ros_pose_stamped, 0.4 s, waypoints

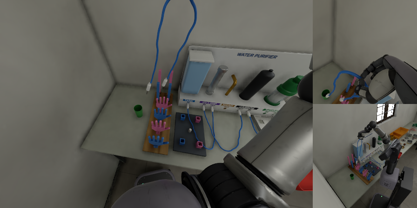R 431 -144 579, 8 47 -88, 99 -17 -1, 0, tips 15 28 91, 16 42 92, 6 38 53, -8 36 48. Base. Head -11 53. Camera 125 -16 623, 59 -11 -80, -19 -98 0
pose: {position: {x: 0.4312, y: -0.1438, z: 0.5787}, orientation: {x: -0.742, y: -0.623, z: -0.187, w: 0.162}}
gripper: {position: 0.0000}
thumb: {thumb_x: 0.0147, thumb_y: 0.0276, thumb_z: 0.0909}
index: {index_x: 0.0160, index_y: 0.0415, index_z: 0.0924}
middle: {middle_x: 0.0056, middle_y: 0.0377, middle_z: 0.0529}
ring: {ring_x: -0.0082, ring_y: 0.0356, ring_z: 0.0478}
base: {forward: 0.0000, left: 0.0000, turn_left: 0.000}
head: {pan: -0.193, tilt: 0.924}

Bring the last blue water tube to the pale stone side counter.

pose: {position: {x: 0.4299, y: -0.1439, z: 0.5792}, orientation: {x: -0.742, y: -0.623, z: -0.188, w: 0.162}}
thumb: {thumb_x: 0.0153, thumb_y: 0.0343, thumb_z: 0.0877}
index: {index_x: 0.0180, index_y: 0.0345, index_z: 0.0873}
ring: {ring_x: -0.0083, ring_y: 0.0357, ring_z: 0.0477}
base: {forward: -0.0384, left: -0.0541, turn_left: -0.217}
